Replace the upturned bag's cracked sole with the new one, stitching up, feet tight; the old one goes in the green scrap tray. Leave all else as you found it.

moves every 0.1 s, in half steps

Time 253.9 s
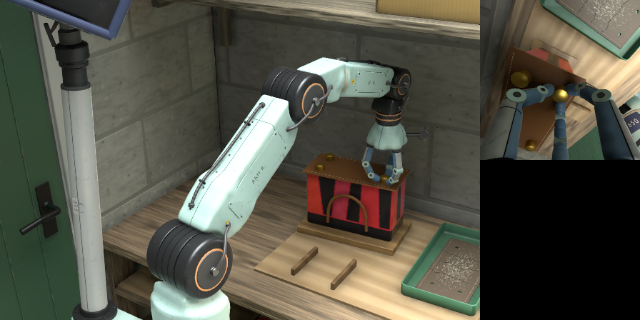C526 R575696620500600500443500418021t500481646i516510645m485509646e514618560

R502492500500492500500t500502499i497498499m503498499
R502490500502474500500t500499500i501501500m499501500
R502488500502450500500t500497500i503501500m498502500
R502490500500420500500t500495500i505501500m496502500
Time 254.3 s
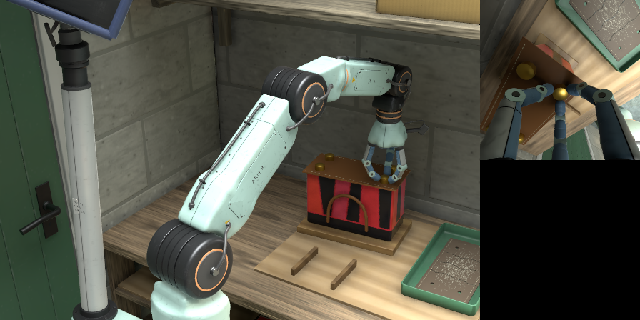C526 R575695620500600501468500405026t500479646i518511646m482511646e514617560

R502498500500396500500t500496500i504501500
R500502500500384500500t500497500i503502500m496502500
R500500498500384500500t500498500i502501500
R500500500502384500500i502501500m498501500
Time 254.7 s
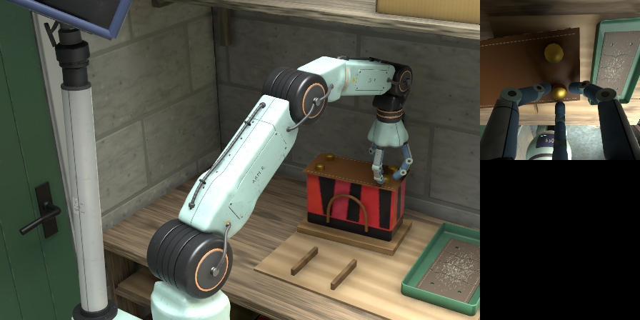C526 R575694620500600500550500414034t500475646i522513646m479513646e515618560

R500500500502382500500t500498501
R500500500500384500500i501501501m498501501
R500500500500384500500
R500500500502384500500
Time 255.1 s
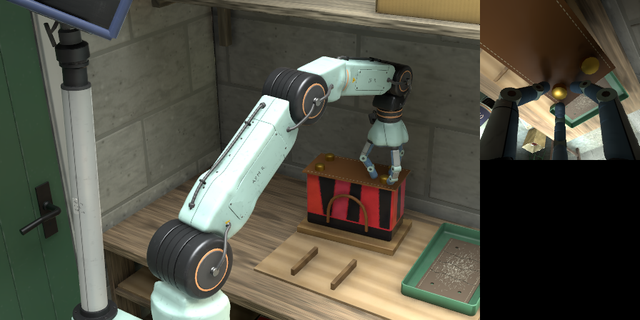C526 R575695620500600500596500473037t500473647i523513647m477513647e515618560

R500500500502384500500
R500500500500382500500
R500500500500380500500
R500500500500382500500
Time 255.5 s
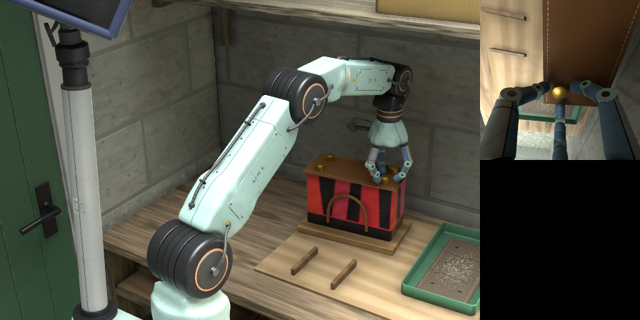C526 R575694620500600500575500566038t500473647i523514647m477514647e515618560

R500500500500384500500
R500500500502384500500
R500500500502384500500
R500500500500384500500
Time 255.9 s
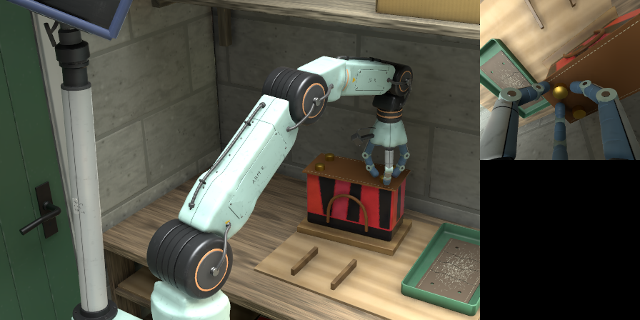C526 R575694620500600500510500600038t500473647i523514647m477514647e515618560

R500500500500382500500
R500500500500382500500
R500500500502384498500
R500500500502384498500
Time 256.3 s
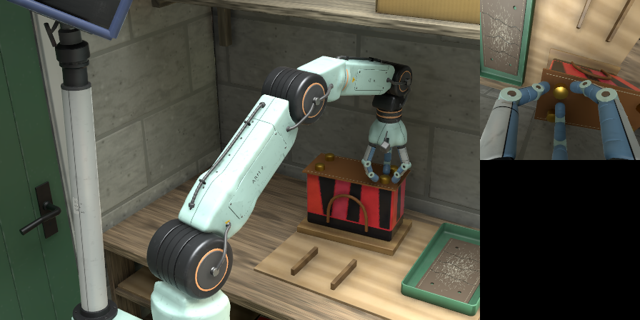C526 R575695620500600500423500563038t500473647i523514647m477514647e514617560

R500500500500384500500
R500500500500382500500
R500502500500382500500
R500506500500382500500
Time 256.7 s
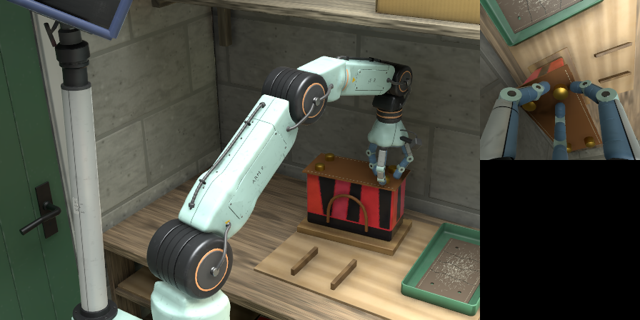C526 R575695620500600500400500492038t500473647i523514647m477514647e514617560

R500510500500390500500
R500508500502430500500
hold
R500500500500496500500
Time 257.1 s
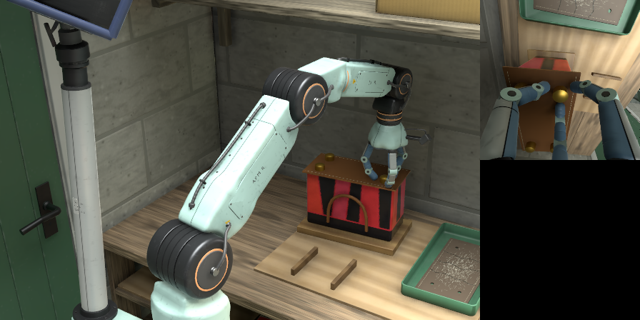C526 R575696620500600500418500443038t500473647i523514647m477514647e515618560

hold
hold
Rt500506500i494496500m506496500
R500498500500502500500t500503500i498498499m502498499
R500498500500504500500t500506498i492495497m508495497
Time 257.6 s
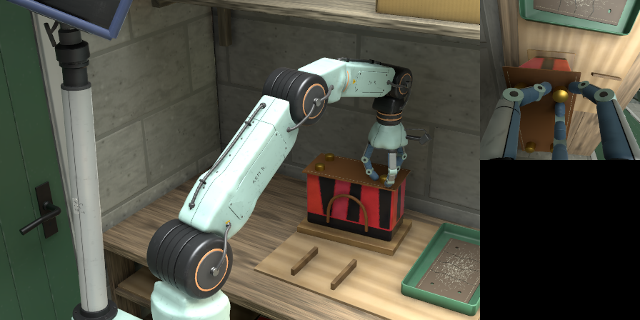C526 R575696620500600500418500443031t500477647i520512647m480512647e515618560

R500500500500506500500t500505500i495497500m505497500
R500500500500518500500i497498500m503498500
R500500500500536500500i502502501m498502501
R500502500500570500500t500501499i497499498m503498498
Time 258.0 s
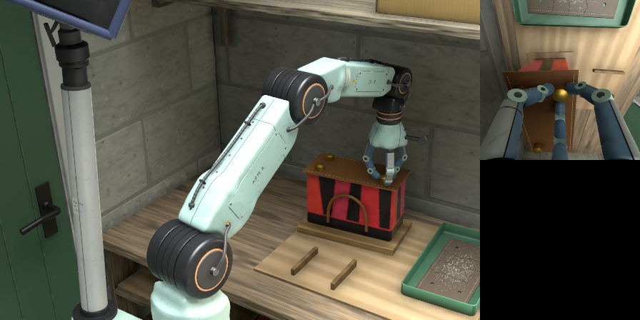C526 R575696620500600500410500456025t500481647i518510647m482511647e515618560

R500502500500600500500t500506496i490495495m510494495
R500500500498614500500t500511494i484491492m516491492
R500500500498618500500t500512495i483491492m516491492
R500500500500618500500t500511495
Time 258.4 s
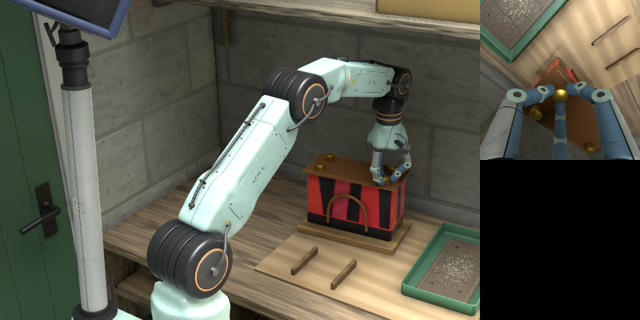C526 R575696620500600500406500534021t500482645i517508646m484510646e515618560

R500498500500618500500m514491493
R500498500500620500500i483493492
R500500500498620500500m513490493
R500500500498618500500
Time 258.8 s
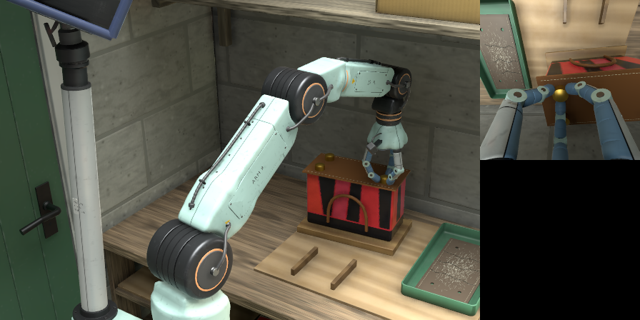C526 R575696620500600500457500590021t500482646i517508646m484510646e514618560

R502500500500618500500
R502498500500620500500
R502498500500618500500
R502500500500618500500
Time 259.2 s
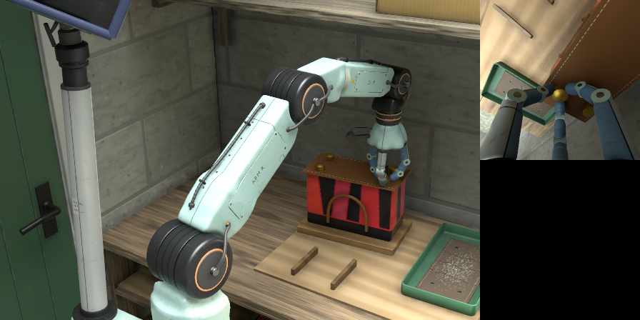C526 R575696620500600500543500590021t500482646i517508646m484509646e515618560

R502498500500620500500
R502498500500620502500
R502500500500620500500
R502500500500618500500
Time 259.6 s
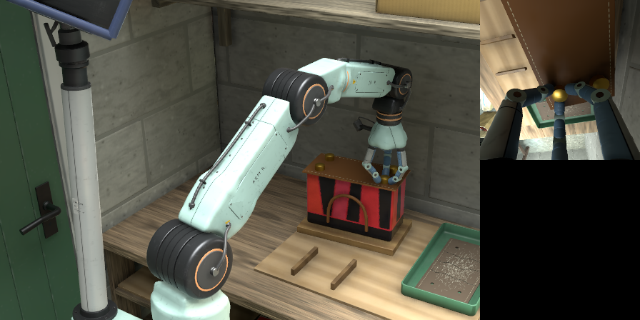C526 R575696620500600500599500513021t500481646i516508646m484508646e515618560

R500498500500620500500t500512494i485493492m514493493
R502498500500620500500
R502498500500620500500
R500500500500620500500
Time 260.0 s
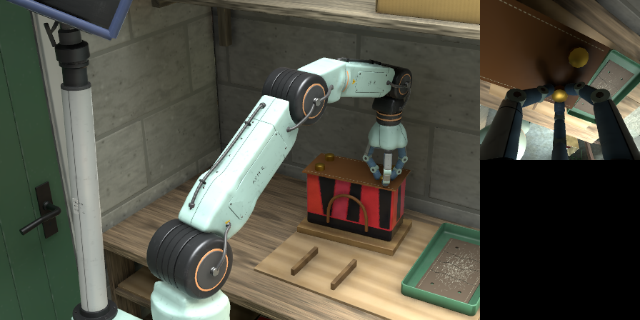C526 R575696620500600500573500431021t500481646i516508646m483509646e515618560

R500500500500618500500
R502498500498618500500
R502498500498620500500
R500500500500620500500
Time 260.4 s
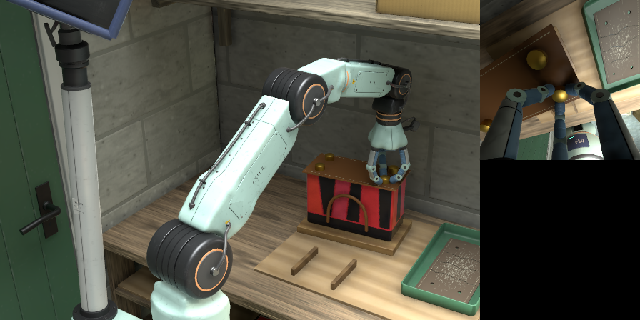C526 R575696620500600500493500400021t500482645i516508646m483509646e515618560

R500498500500612500500
R500498500500570500500
R500500500500526500500
hold
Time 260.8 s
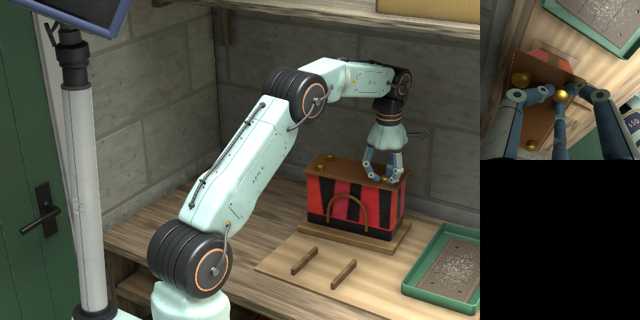C526 R575696620500600500443500418021t500482645i516508646m483510646e515618560

hold
R500494500500498500500t500509496i489494494m511493494
R500492500500492500500t500503499i496498498m504498498
R500490500500474500500t500499500i501500500m499501500
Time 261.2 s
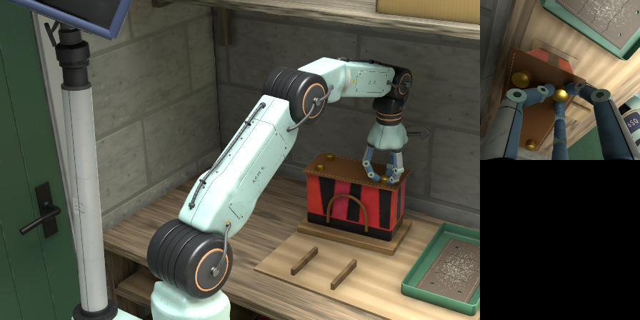C526 R575696620500600500444500417022t500481646i517509646m483510646e515618560

R498488500500450500500t500497500i503501500m498502500
R498490500500420500500t500495500i504502500m496503500
R500498500502396500500t500493500i506504500m495503500
R500502500502386500500
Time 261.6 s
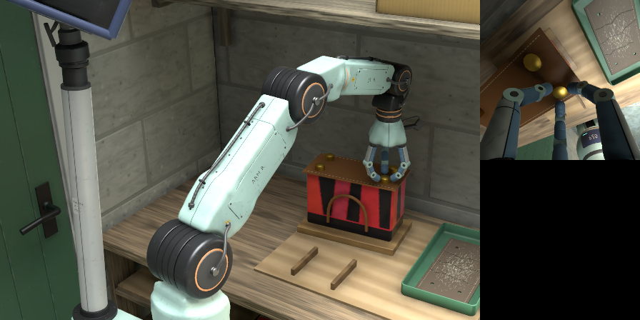C526 R575694620500600500486500401029t500478646i519510646m480512646e514617560

R500502500500384500500t500497500
R500500500500382500500t500499501
R500500500502380500500
R500500500502382500500
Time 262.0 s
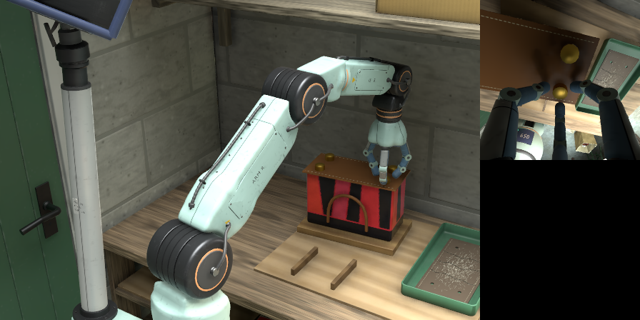C526 R575695620500600500575500433037t500473646i524513646m477513646e514617560

R500500500500382500500
R500500500500384500500
R500500500502382500500
R500500500502382500500
